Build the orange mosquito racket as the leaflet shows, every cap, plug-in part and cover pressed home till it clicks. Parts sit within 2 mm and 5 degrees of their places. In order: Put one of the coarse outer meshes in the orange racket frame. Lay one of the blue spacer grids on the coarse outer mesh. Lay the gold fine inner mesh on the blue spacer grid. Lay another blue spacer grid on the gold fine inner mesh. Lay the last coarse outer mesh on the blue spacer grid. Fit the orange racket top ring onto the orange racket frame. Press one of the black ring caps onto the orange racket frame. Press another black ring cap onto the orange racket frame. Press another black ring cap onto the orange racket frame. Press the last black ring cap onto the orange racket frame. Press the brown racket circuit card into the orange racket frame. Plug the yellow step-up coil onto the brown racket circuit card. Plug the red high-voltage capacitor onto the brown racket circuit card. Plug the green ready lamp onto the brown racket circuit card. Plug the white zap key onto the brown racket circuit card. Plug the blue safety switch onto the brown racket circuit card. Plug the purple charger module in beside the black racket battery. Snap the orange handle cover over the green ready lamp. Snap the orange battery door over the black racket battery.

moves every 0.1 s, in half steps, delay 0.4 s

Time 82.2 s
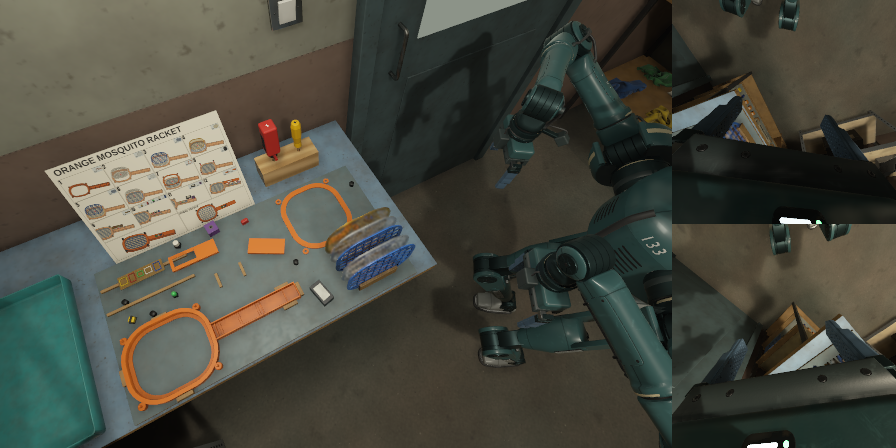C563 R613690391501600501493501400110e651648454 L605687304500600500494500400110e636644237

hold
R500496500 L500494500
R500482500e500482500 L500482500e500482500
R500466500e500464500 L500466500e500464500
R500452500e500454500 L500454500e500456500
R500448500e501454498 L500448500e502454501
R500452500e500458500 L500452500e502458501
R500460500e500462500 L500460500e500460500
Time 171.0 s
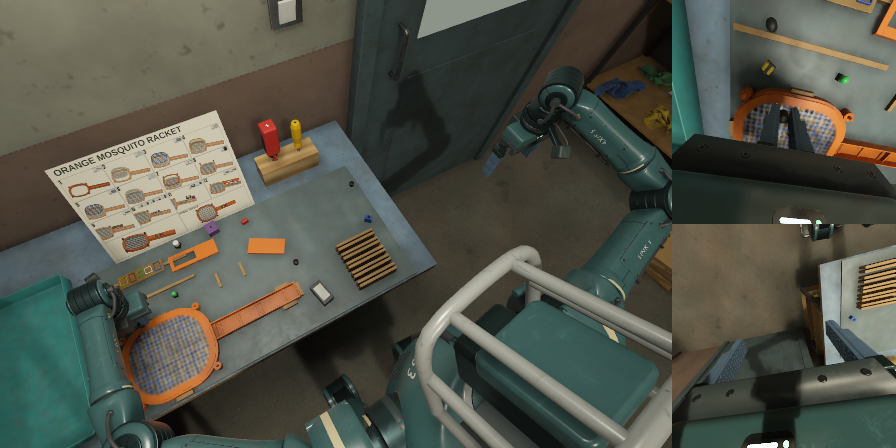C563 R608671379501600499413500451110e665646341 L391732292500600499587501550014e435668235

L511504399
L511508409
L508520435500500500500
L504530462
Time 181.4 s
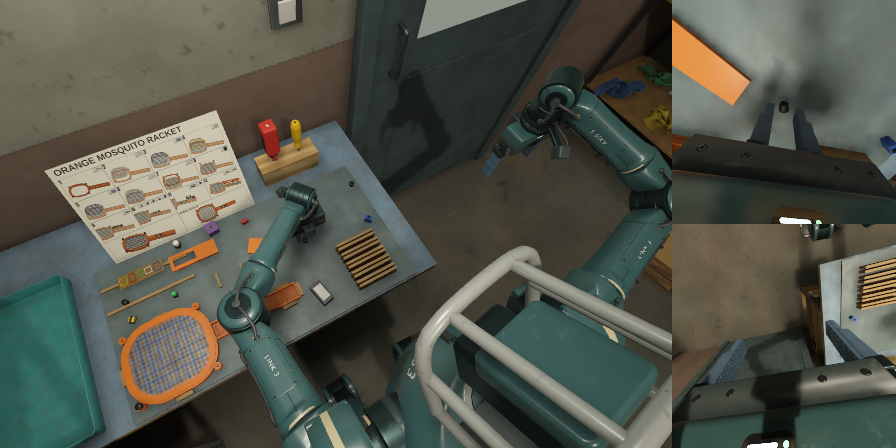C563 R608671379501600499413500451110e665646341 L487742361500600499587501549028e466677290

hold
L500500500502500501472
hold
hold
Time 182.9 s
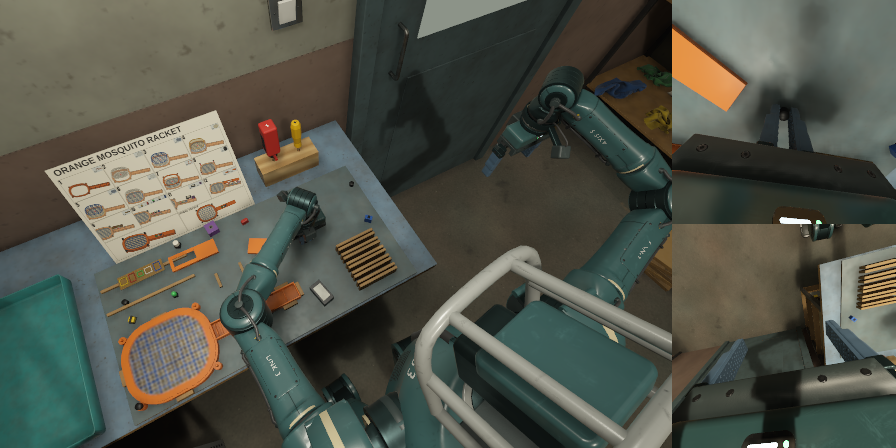C563 R608671379501600499413500451110e665646341 L487745361499600500587501549014e467679290

L447496409
L447502409
L448504408
L448504411
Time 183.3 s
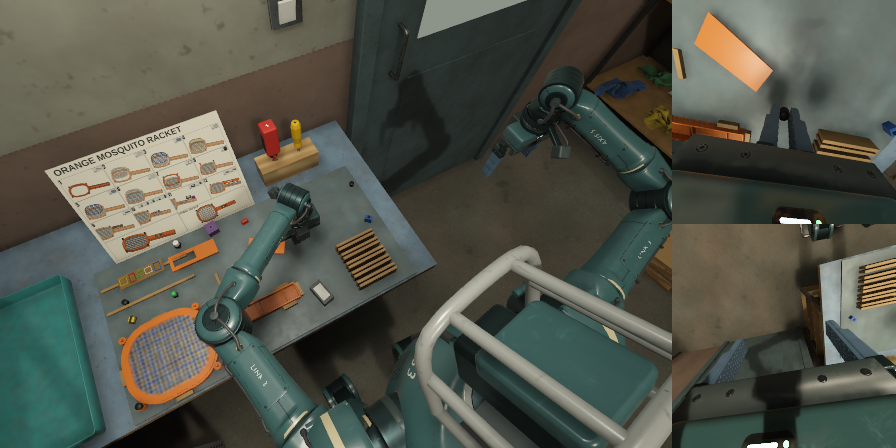C563 R608671379501600499413500451110e665646341 L482732353499600500587501550014e456673283

L445502408
L447502409
L447502409
L447502412
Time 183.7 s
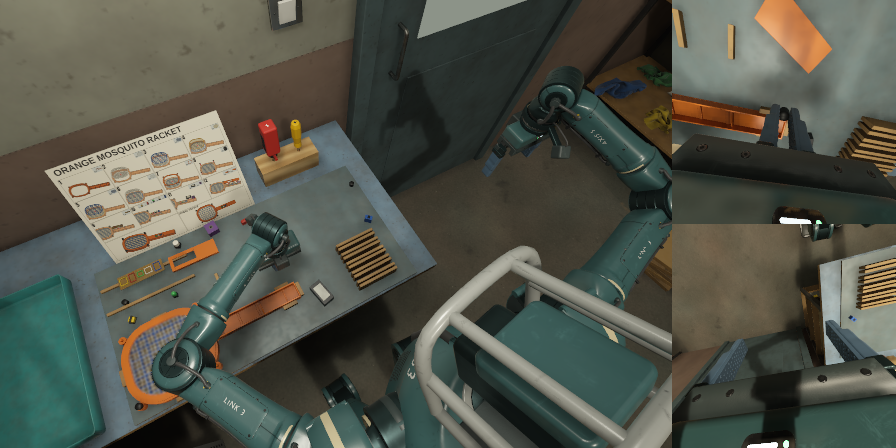C563 R608671379501600499413500451110e665646341 L471731333499600500587501550014e443673264

L445502411
L447502409
L447502409
L447502412
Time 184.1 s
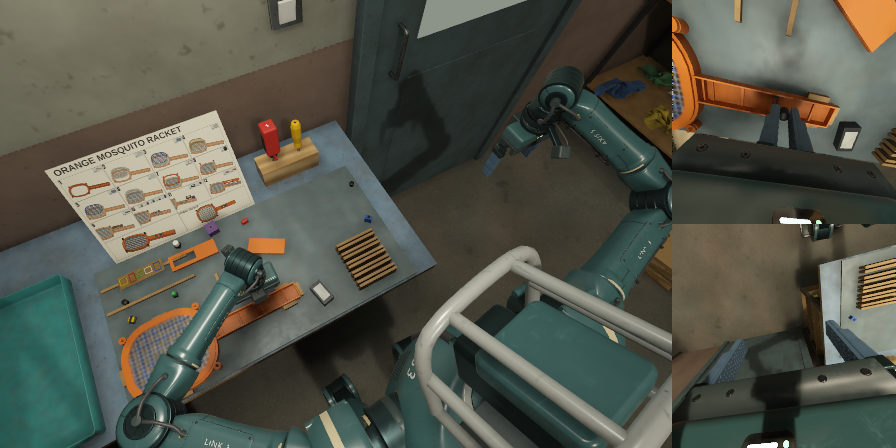C563 R608671379501600499413500451110e665646341 L460732312499600500587501549014e436671242

L449504413
L454508420
L468520444
L479528468
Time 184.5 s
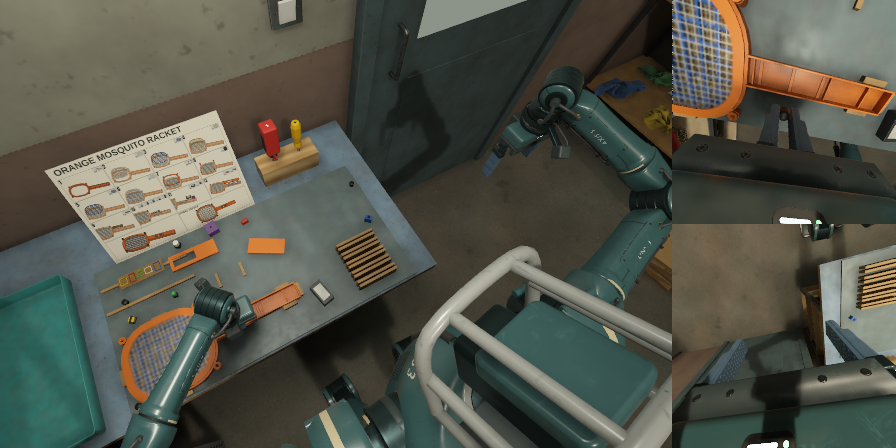C563 R608671379501600499413500451110e665646341 L449732292499600500587501549014e435668219

L490520487
hold
hold
hold
